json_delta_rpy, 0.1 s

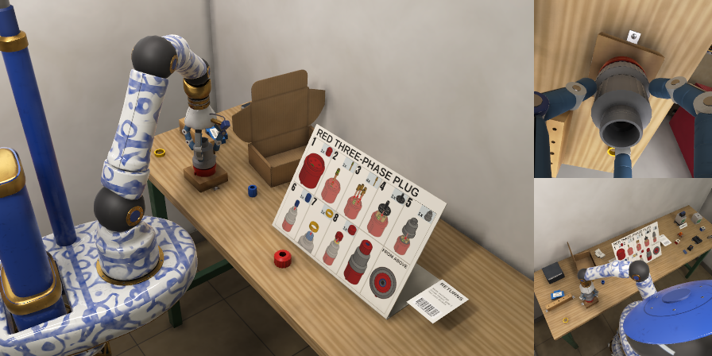R 373 303 967, 0 0 -100, -100 4 0, 59, tips 0 -38 146, 32 19 146, -33 19 146. Base. Camera -125 -1140 1980, 35 72 -59, 89 -45 -2

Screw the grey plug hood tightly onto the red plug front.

{"arm": {"position": {"x": 0.4, "y": 0.2, "z": -0.1}, "rotation": {"roll": 0.0, "pitch": 0.0, "yaw": 11.8}}}
